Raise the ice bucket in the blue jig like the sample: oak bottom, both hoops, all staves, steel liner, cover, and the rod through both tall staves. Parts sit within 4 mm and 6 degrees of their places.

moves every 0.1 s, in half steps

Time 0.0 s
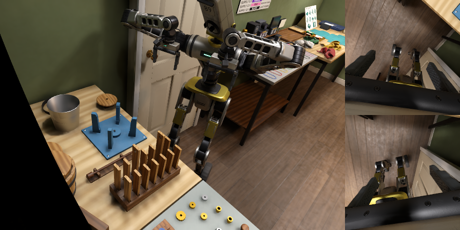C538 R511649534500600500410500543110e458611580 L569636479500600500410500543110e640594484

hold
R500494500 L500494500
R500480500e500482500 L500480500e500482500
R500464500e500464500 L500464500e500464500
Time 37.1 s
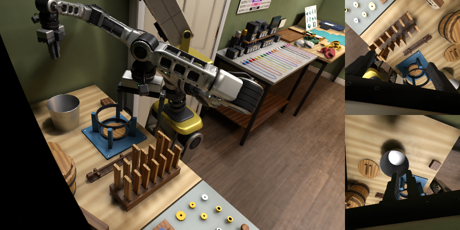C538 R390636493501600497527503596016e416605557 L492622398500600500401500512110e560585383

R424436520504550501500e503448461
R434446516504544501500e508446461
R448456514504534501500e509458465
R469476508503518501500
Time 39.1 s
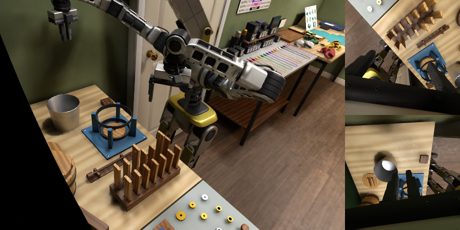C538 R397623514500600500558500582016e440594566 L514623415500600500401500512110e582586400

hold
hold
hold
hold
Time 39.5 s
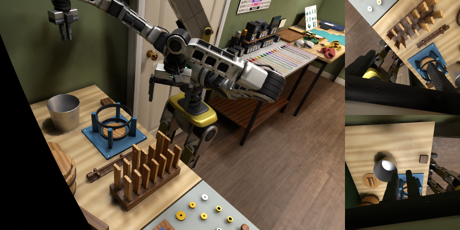C538 R397623514500600500558500582016e440594566 L514622415500600500401500512110e582585400

L506522513500476500460
L511548526500450500460
L517568537500432500460
L520580540500424500460e516506499
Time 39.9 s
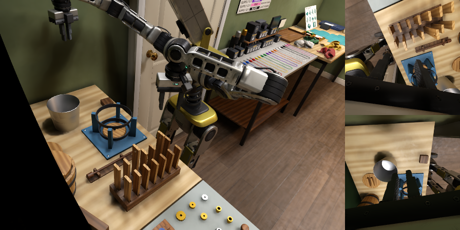C538 R397623514500600500558500582016e440594566 L517634421500600500404500474037e585587400

L519590538500428500473e512506498
L515592533502438499500e502508495
L511590526502452499500
L508586518500466500500
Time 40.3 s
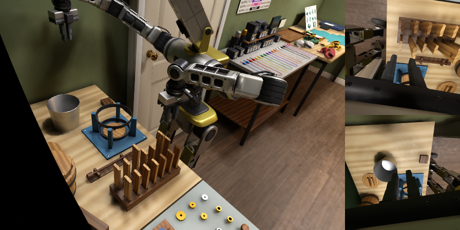C538 R397622514500600500558500582016e440594566 L519651427500600500421500439025e585589399

L506584511500480500500
L502580506500488500500e482538479
L501566504e483538481
L501548502501498502500e490522489
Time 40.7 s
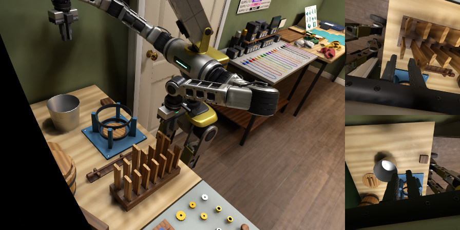C538 R397623514500600500558500581016e440595566 L520668429501600500428501431025e581595395

L500526500
hold
hold
hold
hold
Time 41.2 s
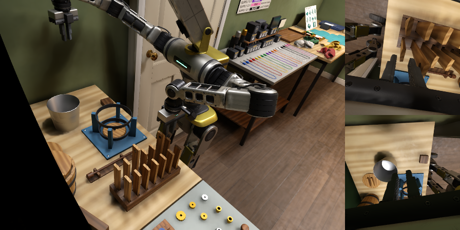C538 R397623514500600500558500582016e440594566 L520671429500600500428500431025e580596395

L500524500e493522492
L500548500e483536489
L500556500499500498500e479532488
L500546500e479518494
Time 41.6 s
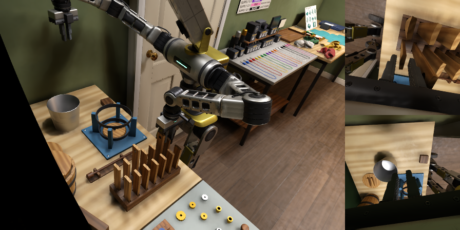C538 R397623514500600500558500582016e440594566 L520680429501600500428501431025e578602393

L501528502
L501510502501500502475
L500500500
hold
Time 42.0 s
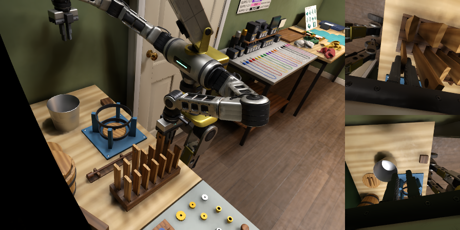C538 R397623514500600500558500582016e440594566 L520683429500600500428500431008e577603392

hold
L500496500
L500476500
L500452500
L498438501499502498500
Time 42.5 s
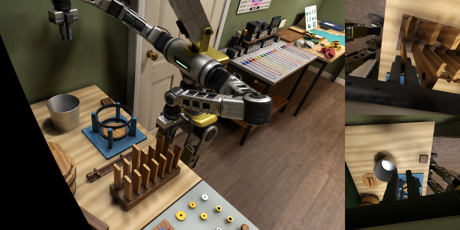C538 R397623514500600500558500582016e440594566 L520677429500600500428500431008e579601393

L494438506499506498500
L474448524500522500500
L455456543500538500500e441460518
L440458554499550503500
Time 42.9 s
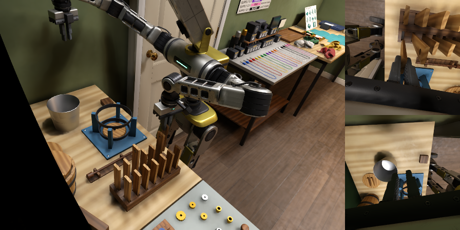C538 R397623514500600500558500582016e440594566 L515666434500600500418500443008e573595395

L431456557499556504500
L428454556499558504500
L427452552500558506500
L424450549501558508500e437480532
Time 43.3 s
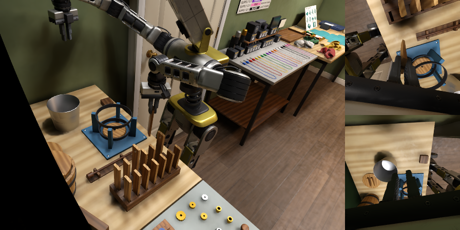C538 R397623514500600500558500582016e440594566 L499656446497600499402497482008e556589401

L426450549501556508500
L431454545501552508500
L438460540501548508500
L450466532502540506500
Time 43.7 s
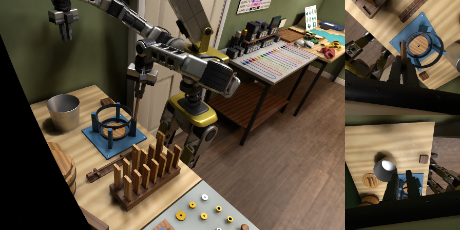C538 R397623515500600500558500582016e440594566 L484646455492600502403492521008e544587407

L462474526501530504500
L480486515501516504500
L493496504
hold
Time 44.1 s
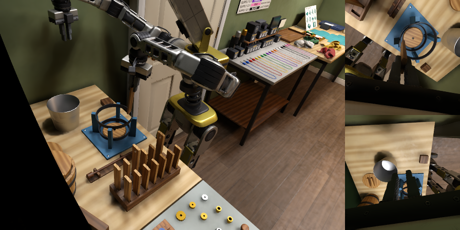C538 R397623515500600500558500582016e440594566 L479642459490599504407489535008e540587410

hold
L498520501
L496544501
L494558502e485516501
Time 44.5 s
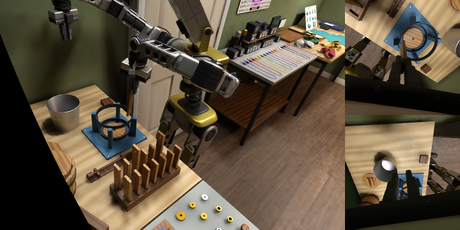C538 R397623515500600500558500582016e440594566 L479647459490599504407489534008e539589409

L494564502
L494570502
L494574502
L495574504498500501500
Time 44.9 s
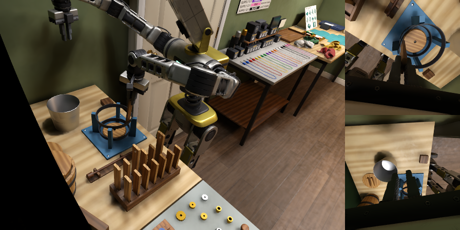C538 R397623514500600500558500582016e440595566 L477662459490599504407489535008e535594409

L494572502
L494562502500500500500
L496552501
L498544501e487514505
